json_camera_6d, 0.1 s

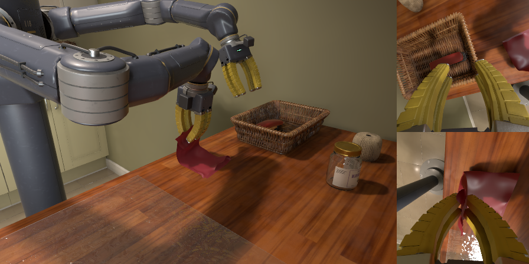R -25 17 835, -12 87 47, 76 39 -53, 1. L 159 -132 902, 35 94 6, -83 34 -45, 46. Camera 397, -1 -93 -38
{"right": {"position": [-0.025, 0.017, 0.835], "rotation": [0.642, -0.299, 0.706, 0.758, 0.387, -0.526], "gripper": 0.001}, "left": {"position": [0.159, -0.132, 0.902], "rotation": [0.445, -0.107, -0.889, -0.825, 0.336, -0.454], "gripper": 0.046}}

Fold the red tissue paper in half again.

{"right": {"position": [-0.025, 0.017, 0.835], "rotation": [0.642, -0.299, 0.706, 0.758, 0.387, -0.525], "gripper": 0.000}, "left": {"position": [0.159, -0.132, 0.902], "rotation": [0.445, -0.107, -0.889, -0.825, 0.336, -0.454], "gripper": 0.045}}
